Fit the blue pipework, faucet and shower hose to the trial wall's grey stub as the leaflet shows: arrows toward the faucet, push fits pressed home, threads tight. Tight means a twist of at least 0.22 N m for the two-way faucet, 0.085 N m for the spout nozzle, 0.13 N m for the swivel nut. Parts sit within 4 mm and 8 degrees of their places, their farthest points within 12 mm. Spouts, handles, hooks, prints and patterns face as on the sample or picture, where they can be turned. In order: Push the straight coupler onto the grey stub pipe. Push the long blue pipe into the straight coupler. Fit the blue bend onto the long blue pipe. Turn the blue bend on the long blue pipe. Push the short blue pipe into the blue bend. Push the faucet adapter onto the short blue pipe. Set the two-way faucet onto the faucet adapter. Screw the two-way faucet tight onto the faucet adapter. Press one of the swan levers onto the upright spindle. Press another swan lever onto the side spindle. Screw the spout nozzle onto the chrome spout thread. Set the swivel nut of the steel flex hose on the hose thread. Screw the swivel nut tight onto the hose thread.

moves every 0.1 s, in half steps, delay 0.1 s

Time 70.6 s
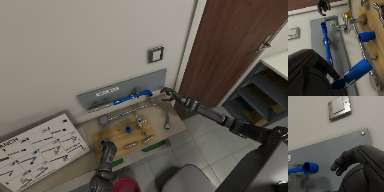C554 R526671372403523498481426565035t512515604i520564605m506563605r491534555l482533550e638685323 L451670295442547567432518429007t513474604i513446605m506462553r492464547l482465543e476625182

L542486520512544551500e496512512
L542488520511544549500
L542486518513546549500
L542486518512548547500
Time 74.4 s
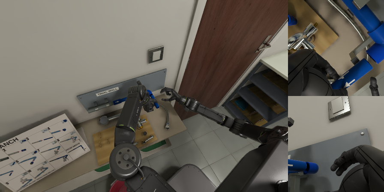C554 R526671372403523498482426565035t512515604i520564605m506563605r491534555l482533550e638685323 L513662352580550534546413520007t514474604i513446605m506462553r492464547l482465543e485612265

hold
L499504498503496503500
L497506499508492503500
L496506501
L496502506
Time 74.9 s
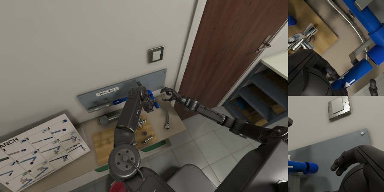C554 R526671372403523498482426565035t512515604i520564605m506563605r491534555l482533550e638685323 L513663352578550538546413519007t514474604i513446605m506462553r492464547l482465543e484612264

L497500510500498500500
L497498510
L496498510
L496498510
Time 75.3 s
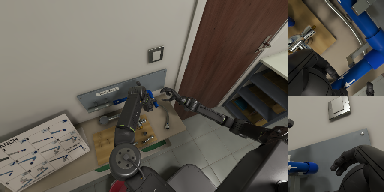C554 R526671372403523498482426565035t512515604i520564605m506563605r491534555l482533550e638685323 L512663354578550539546413519007t514474604i513446605m506462553r492464547l482465543e485613265

L496498510
L496498510
L496498510
L496498510
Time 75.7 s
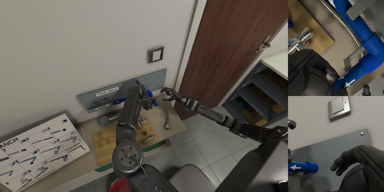C554 R526671372403523498482426565035t512515604i520564605m506563605r491534555l482533550e638685323 L511663356578550539546413519007t514474604i513446605m506462553r492464547l482465543e486613267

L496500510
L495500509
hold
L498498501
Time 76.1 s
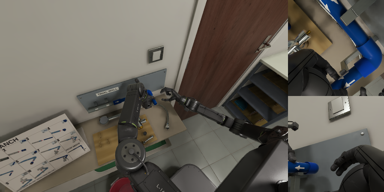C554 R526671372403523498482426565035t512515604i520564605m506563605r491534555l482533550e638685323 L510663358578550539546413519007t513474604i513446605m506462553r492464547l482465543e488614269

L500498500
hold
hold
L497500503t504479493i503521492
L495500509t506468485i506531484m500500501l500500501
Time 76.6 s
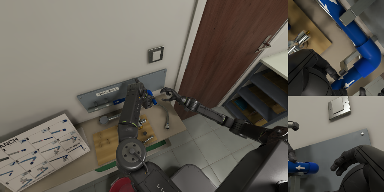C554 R526671372403523498482426565035t512515604i520564605m506563605r491534555l482533550e638685323 L510663358578550539546413519007t513474604i513446605m506462553r492464547l482465543e489614270

L494500513t507463480i508535479
L493498516
L490498519i508536479m500500499
L489500520r500499499l500500499
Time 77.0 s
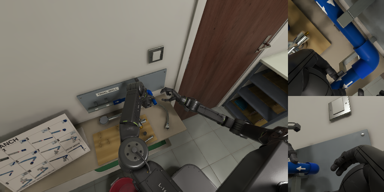C554 R527671372403523498482426565035t512515604i520564605m506563605r491534555l482533550e638685323 L510663359578550538546413519006t511473604i513446605m506462553r492464547l482465543e490615272

L490500519503498501500t507464480i508536479
hold
hold
L500502494t507472487i506529486
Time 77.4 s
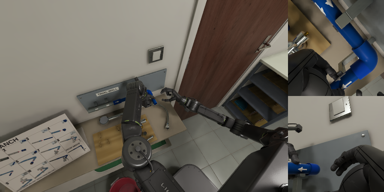C554 R527671371403523498482426565035t512515604i520564605m506563605r491534555l482533550e637685323 L510663360578550538546413520006t509472603i512446605m506462552r492464547l481465543e492616273

L509502473t502490497i502511497
L511502470t499500500i500499500
L509500475t498500499i500498500
Lt498500499i500497500
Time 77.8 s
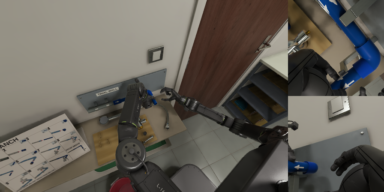C554 R526672373403523498481426565035t512515604i520564605m506563605r491534555l482533550e638685323 L510663358577550539546413519009t511476604i513446605m506462552r492464547l481465542e488614269

Lt498500499i500497500
Lt499505499i500494500m500500502r500501501l500500501
Lt501507500m500501505r500503503l501502502
Lt502505501i500498500m500502506r500501504l500501503
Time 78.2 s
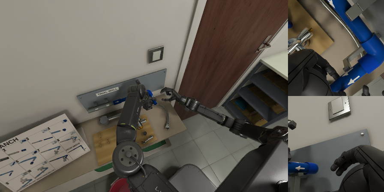C554 R527671372403523498482426565035t512515604i520564605m506563605r491534555l482533550e638685323 L511663356577550539546413519013t510478603i513442605m506462553r492464547l481465543e486614267

Lm499501506r500501503l501502505
L501498497m499500505r500500505
Lt501499500l500500503
L499498498r500500504l500500501
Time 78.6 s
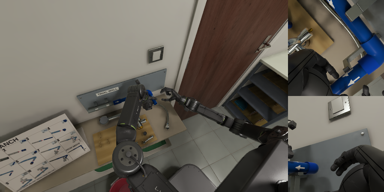C554 R526671372403523498482426565035t512515604i520564605m506563605r491534555l482533550e638685323 L511663356577550539546413519018t511483604i513440605m505464560r492466551l482467547e486614267

Ll500500502
Lt501500500m500500501
hold
L499498496
L496496495
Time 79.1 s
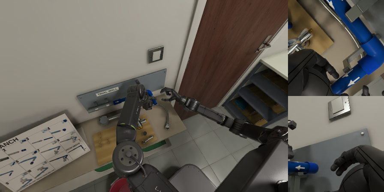C554 R526671372403523498482426565035t512515604i520564605m506563605r491534555l482533550e638685323 L511663356577550539546413519018t512482604i513440605m505464562r492466555l482467550e486614267

L490492491
L484486487499498498500
L479486485497494493500t500506500i500493500
L474488483496488484500t500507500
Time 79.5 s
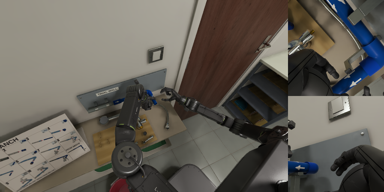C554 R526671372403523498482426565035t512515604i520564605m506563605r491534555l482533550e638685323 L509662355577550539546413519018t513482604i513440605m505464562r492466555l482467550e486613266

L475494482491480473500
L480498482488472464500
L486504482487466456500
L489506483485462452500e484528476
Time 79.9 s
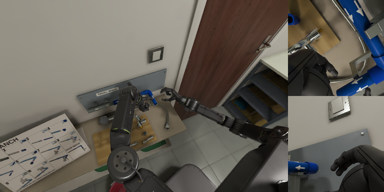C554 R526671372403523498482426565035t512515604i520564605m506563605r491534555l482533550e638685323 L505661353579541546531409528028t512489604i513433605m505464562r492466555l482467550e483616263

L489506483485462452500
L489506483485462452500
L491506482484462450500
L491506482484462450500
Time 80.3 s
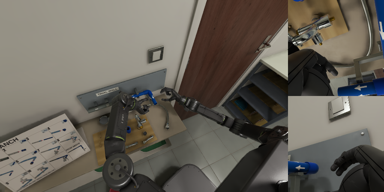C554 R526671372403523498482426565035t512515604i520564605m506563605r491534555l482533550e638684323 L503661351576523561496408539028t513489604i513433605m505464562r492466555l482467550e480621259

L489506483484462450500
L491506482484462450500
L491504484484462450500
L493504483485462452500
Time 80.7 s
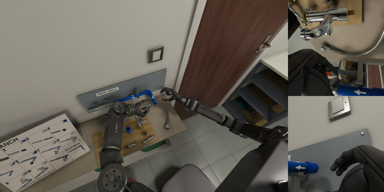C554 R526671372403523498481426565035t512515604i520564605m506563605r491534555l482533550e638684323 L501662349564508577459419543028t513489604i513433605m505464562r492466555l482467550e476627252

L493504483485462452500
L493504483485462452500
L493504483484462450500
L494504485484462450500
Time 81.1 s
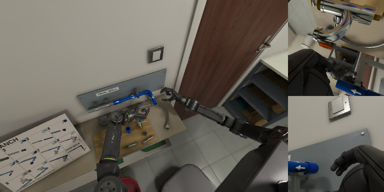C554 R526671372403523498481426565035t512515604i520564605m506563605r491534555l482533550e638684323 L499663347545500589428440536028t513489604i513433605m505464562r492466555l482467550e473633243

L494504485485462452500
L494502485485462452500
L494502485485462452500
L494502485484462450500
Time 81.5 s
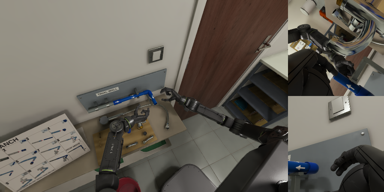C554 R526671372403523498481426565035t512515604i520564605m506563605r491534555l482533550e638684323 L496664345522499597407468521028t513489604i513433605m505464562r492466555l482467550e472638235

L492504486484462450500
L492506486484464450500
L490508485482464451500
L487510484480466450500
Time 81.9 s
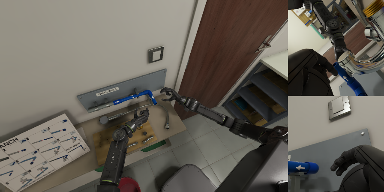C554 R526671372403523498481426565035t512515604i520564605m506563605r491534555l482533550e638684323 L494665343500506600400499500028t513489604i513433605m505464562r492466555l482467550e471643227

L484512483480468450500
L484514483479468448500
L485514484479468448500
L485514484479468448500
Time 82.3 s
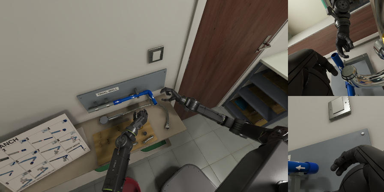C554 R526671372403523498481426565035t512515604i520564605m506563605r491534555l482533550e638684323 L491667340484522596407529478028t513489604i513433605m505464562r492466555l482467550e472647221

L485514484480470450500
L483514483480470450500
L483514485480468450500
L481514486479468448500
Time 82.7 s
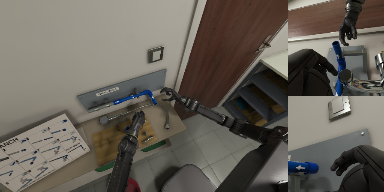C554 R526671372403523498481426565035t512515604i520564605m506563605r491534555l482533550e638684323 L487671337476541588426551456028t513489604i513433605m505464562r492466555l482467550e474652216

L483514485479468448500
L481514484477468449500
L481514484478468451500e520538492
L480514487478468451500
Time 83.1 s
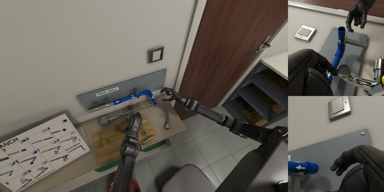C554 R526671372403523498481426565035t512515604i520564605m506563605r491534555l482533550e638684323 L484674334476560576456563436028t513489604i513433605m505464562r492466555l482467550e477658212

L481514486480468450500
L480514487479468448500
L479514485479468448500
L479514485479468448500
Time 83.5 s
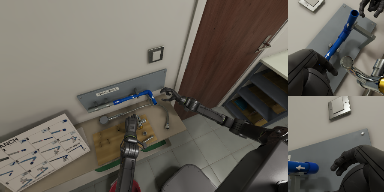C554 R526671372403523498481426565035t512515604i520564605m506563605r491534555l482533550e638685323 L480678332484576563490562422028t513489604i513433605m505464562r492466555l482467550e480663212

L479516485478468451500
L479516485478468451500
L479516485477470449500
L477516486479468448500
